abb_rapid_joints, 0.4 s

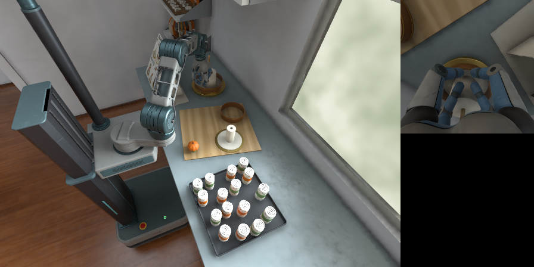R joints 23 -73 42 71 4 62 -50, 549 307 931, 8 4 -100, -10 99 3, 28, tips 0 -23 157, 23 0 157, 0 24 157, -24 0 157. Torso joints 590. Base. Camera 178 -647 1683, 21 59 -78, 93 -36 -2
MoveAbsJ [23.4,-73.1,42.1,71.3,4.5,61.5,-50.3], vmax, fine, tool0;
g_MoveTo 27.8;
Set_thumb [0.0,-23.1,157.3];
Set_index [23.3,0.0,157.1];
Set_middle [0.0,23.6,157.0];
Set_ring [-23.8,0.0,157.1];
Set_torso [589.6];
Set_base [0.0,0.0,0.0];

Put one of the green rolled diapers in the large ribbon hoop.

MoveAbsJ [27.2,-70.9,37.4,70.7,-0.8,71.8,-50.2], vmax, fine, tool0;
Set_index [24.0,0.0,157.3];
Set_middle [0.0,24.2,157.0];
Set_ring [-24.3,0.0,157.2];
